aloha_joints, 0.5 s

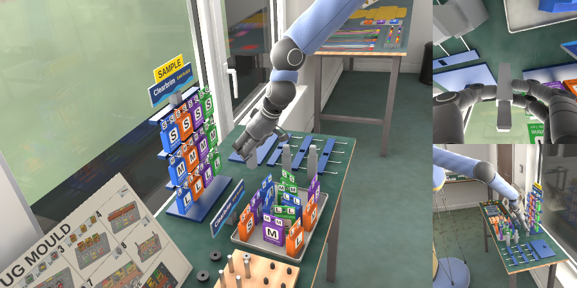R joints 82 40 -122 93 -36 -33 55, 866 -290 101, 49 -6 -87, 14 99 1, 21, tips 0 -24 158, 15 20 160, -15 20 160. Torso joints 917. Base. Camera 325 494 692, 57 -65 -50, -80 -59 -13
[1.435, 0.691, -2.133, 1.625, -0.623, -0.582, 0.953, 0.14, 0.000, -0.024, 0.158, 0.015, 0.020, 0.160, -0.015, 0.020, 0.160, 0.917, 0.000, 0.000, 0.000]

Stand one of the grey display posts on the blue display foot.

[1.459, 0.751, -2.158, 1.537, -0.505, -0.414, 0.708, 0.04, 0.000, -0.015, 0.155, 0.015, 0.013, 0.157, -0.015, 0.013, 0.157, 0.918, 0.000, 0.000, 0.000]
